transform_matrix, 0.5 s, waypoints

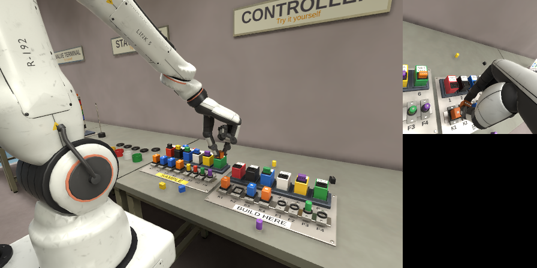R 487 -73 905, 0 0 -100, 73 -68 0, 1, tips 21 50 176, 24 79 178, 9 64 89, -14 61 80, -31 60 72. Base. Camera -85 -353 1150, 82 51 -28, 52 -85 -4
matrix: 0.679 0.734 0.001 0.487 0.734 -0.679 0.001 -0.073 0.002 0.000 -1.000 0.905; gripper: 0.001; thumb: 0.021 0.050 0.176; index: 0.024 0.079 0.178; middle: 0.009 0.064 0.089; ring: -0.014 0.061 0.080; little: -0.031 0.060 0.072
base: 0.000 0.000 0.000

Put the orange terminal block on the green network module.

matrix: 0.523 0.852 0.011 0.509 0.852 -0.523 -0.009 -0.163 -0.002 0.014 -1.000 0.910; gripper: 0.000; thumb: 0.025 0.066 0.171; index: 0.026 0.063 0.172; ring: -0.015 0.062 0.079; little: -0.030 0.059 0.073
base: 0.000 0.000 -0.001
